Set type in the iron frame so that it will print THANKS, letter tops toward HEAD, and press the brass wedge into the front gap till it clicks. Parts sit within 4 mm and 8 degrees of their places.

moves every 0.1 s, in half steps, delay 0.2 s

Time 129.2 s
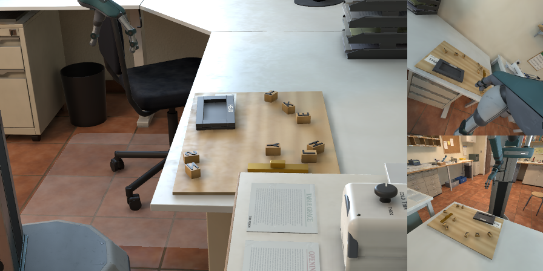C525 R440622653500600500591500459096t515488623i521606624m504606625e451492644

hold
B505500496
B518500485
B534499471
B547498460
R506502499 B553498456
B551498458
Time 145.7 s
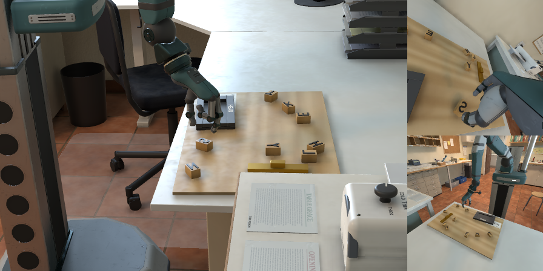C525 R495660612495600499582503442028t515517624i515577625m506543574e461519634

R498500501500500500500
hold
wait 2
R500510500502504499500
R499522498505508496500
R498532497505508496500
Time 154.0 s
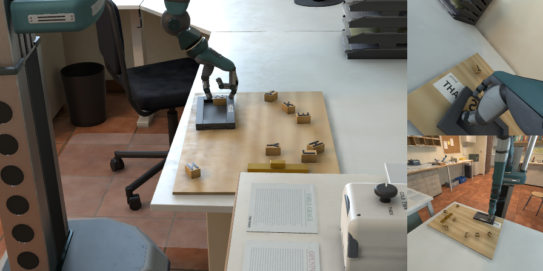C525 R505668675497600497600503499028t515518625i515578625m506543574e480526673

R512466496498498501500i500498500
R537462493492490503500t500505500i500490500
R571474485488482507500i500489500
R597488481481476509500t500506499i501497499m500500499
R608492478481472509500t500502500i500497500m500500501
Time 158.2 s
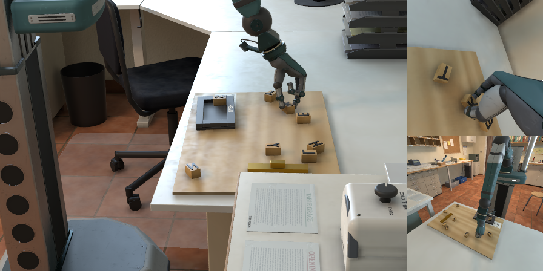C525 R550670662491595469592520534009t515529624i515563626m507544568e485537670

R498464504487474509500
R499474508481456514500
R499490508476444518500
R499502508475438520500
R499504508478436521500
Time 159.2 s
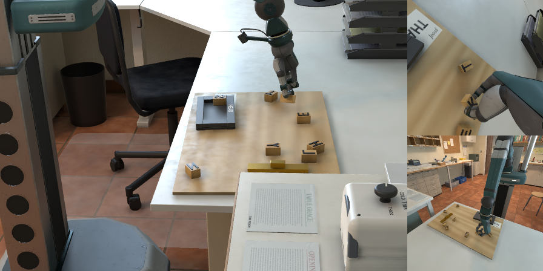C525 R549665665511579440528556578009t515529624i515563626m507544567e485536675

R498520501494466509500
R498524501496484505500
R498520501
R500512500500500500500
R500508500t500504499i500496499m500500499
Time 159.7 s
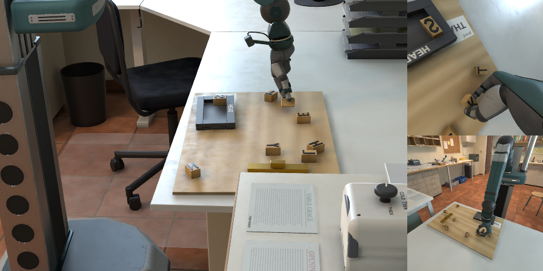C525 R549669665521577440501561579009t515529624i515563626m507544567e487541675

Rt500501500i500499500
Rt500499500i500501500m500500501
Rt500497500i500504500m500500501
Rt500495500i500506500
Rt500495500i500509500m500500502
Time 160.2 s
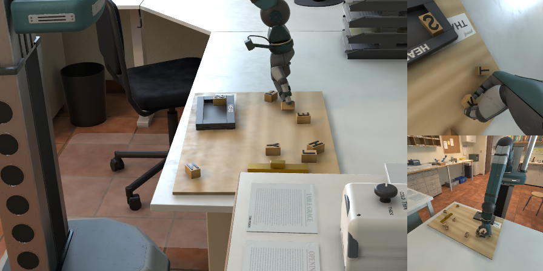C525 R549670665521577440501561579011t515528625i515563626m507544567e487542675

Rt500497500m500499503
Rt500500499i499509500m500500505
Rt500501500m500499503
Ri498509501m500500502
Ri499509501m500500502
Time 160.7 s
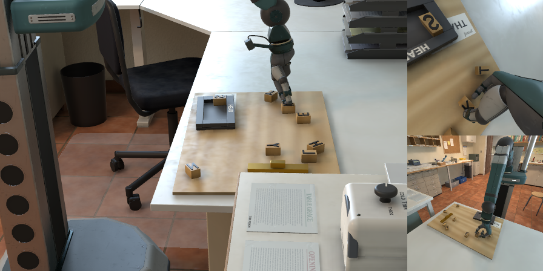C525 R549670665521577440502561579017t515524624i516567624m507543572e487542675

R500502500
Ri499509502
hold
R500496500i498510502
R500488500500502500500
R503474500504520495500
R503466500509542489500t500494500i499511500
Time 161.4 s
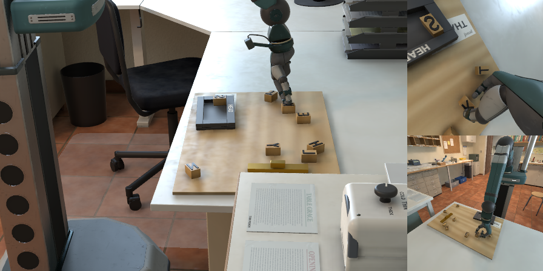C525 R549669665521577440502561579019t515524625i515573626m507543574e487541675

R505470496514562482500t500493500i501503500
R504484495519574479500i501498499
R505492494522578476500i501495499
R504494492525578477500
R502492493528578477500
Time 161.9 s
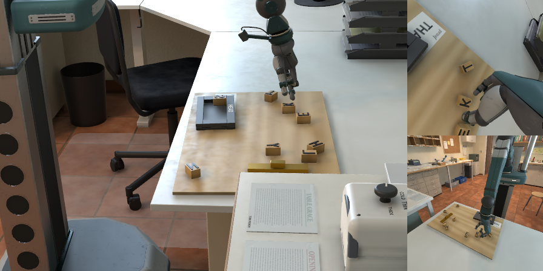C525 R550664664501583444552547571028t515518625i515578625m507543574e484534674

R501492492530576476500
R501492492533576474500
R500494490534574475500
R499496491534566478500
R499498491530556480500
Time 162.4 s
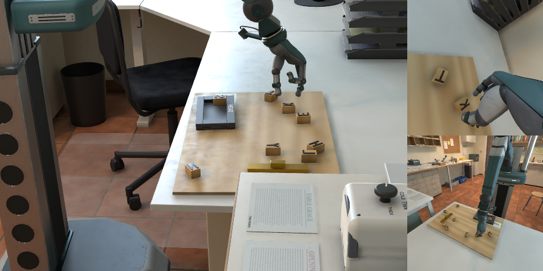C525 R550662663491596473595516527028t515517625i515576625m507543574e483531670

R498502494521538485500
R499504496513522491500
R500504497
hold
hold
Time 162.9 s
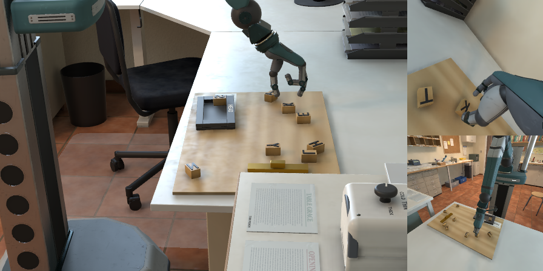C525 R550663663497600492600503499028t515517625i515576625m507543574e482531668

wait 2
R499512498497496500500
R496526495494492499500
R496534495
R499530496
R499522498
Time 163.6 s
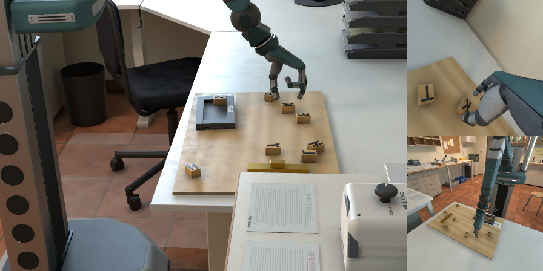C525 R549666662498599490600503502028t515517625i515576625m507543574e484534668

R499514498500500500500
R500508500
hold
hold
Rt500505500i500495500
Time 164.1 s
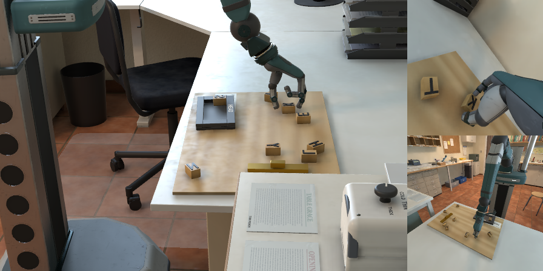C525 R549670661497599489600503502028t515517625i515576625m507543574e485537667

hold
Rt500505500i500496500
Rt500505500i500496500
Rt500505500i500496500
Rt500505500i500496500
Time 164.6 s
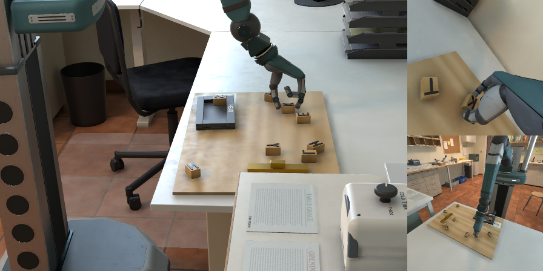C525 R549670662498599489600503502019t515523625i515571625m507543574e485537667

Rt500503499i500498500
Rt501505498i501495499m500500497
hold
Rt500506499i501493499m500500497
Rm500500497
Rm500500497
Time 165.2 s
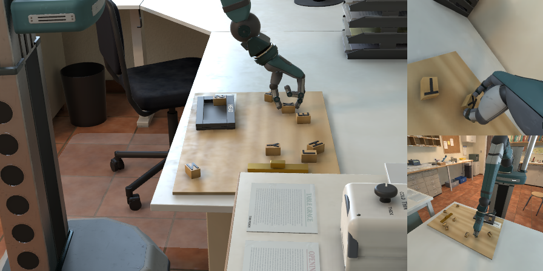C525 R549670662498599489600503502017t515525624i515570625m507543571e485537667

Rm500500497
R500498500
R500494500m500501498
R500484500
R496466501
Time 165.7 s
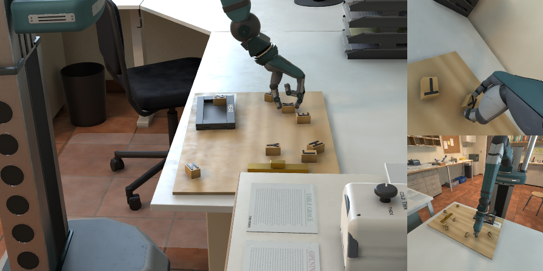C525 R549670662498599489600503502017t515525624i515570626m507543568e485536667

R484450502
R449454505501502502500
R413468509503504500500
R391482513503506500500
R386488514504506502500
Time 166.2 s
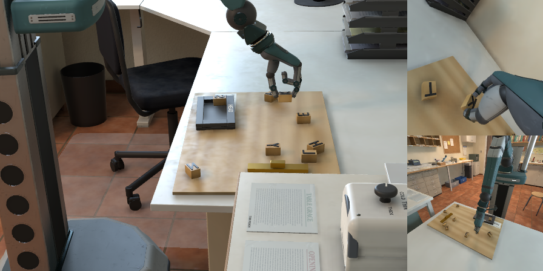C525 R542661662497599490600503501017t515525624i515570626m507544567e479525668

R386492514504506502500
R387494515504506502500
R398496513503504500500
R414502511503504500500
R448514506
